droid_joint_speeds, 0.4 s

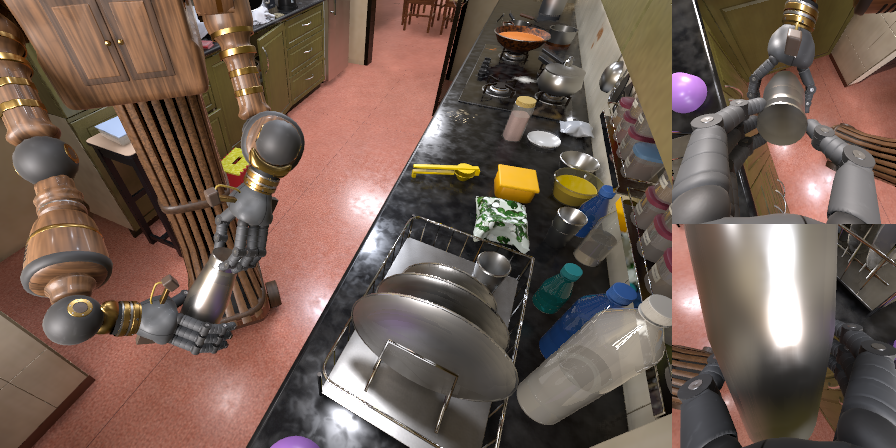R joints 40 -10 38 45 -83 -19, 621 65 98, -11 79 -61, 96 24 14, 106, tips 0 -69 144, 23 56 147, 0 55 147, -23 56 147. L joints 19 4 102 -141 101 -145, 584 125 231, 24 -57 -78, -93 -36 -3, 51, tips 0 33 144, 23 -28 146, 0 -36 147, -23 -26 146. Torso joints 948. Camera 1033 182 721, -66 24 -71, 33 94 0

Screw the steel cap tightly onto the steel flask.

[-0.01, 0.00, 0.03, 0.00, -0.01, 0.02, 0.08, 0.000, 0.044, 0.014, 0.000, 0.009, 0.001, 0.000, 0.000, 0.000, 0.000, 0.000, 0.000, 0.02, -0.01, -0.01, -0.01, 0.01, 0.00, 0.71, 0.000, -0.001, 0.005, 0.000, 0.000, 0.000, 0.000, 0.000, 0.000, 0.000, -0.003, 0.002, 0.000]
